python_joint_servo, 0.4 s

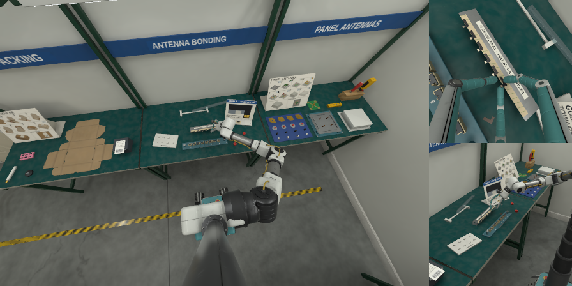R joints 47 39 -70 97 45 -55 116, 678 -105 59, 44 31 -84, 53 -85 -3, 15, tips 0 -14 199, 12 7 199, -12 7 199. Torso joints 457. Base. Camera 39 -17 1160, 41 -6 -91, -16 -99 0
arm.servo_j([0.828, 0.682, -1.217, 1.693, 0.783, -0.952, 2.025])
arm.gripper.move(0.015)
arm.move_thumb(0.000, -0.014, 0.199)
arm.move_index(0.012, 0.007, 0.199)
arm.move_middle(-0.012, 0.007, 0.199)
torso.move(0.457)
base.move(0.000, 0.000, 0.000)

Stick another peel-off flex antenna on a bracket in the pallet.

arm.servo_j([0.780, 0.818, -1.216, 1.879, 0.799, -0.944, 2.000])
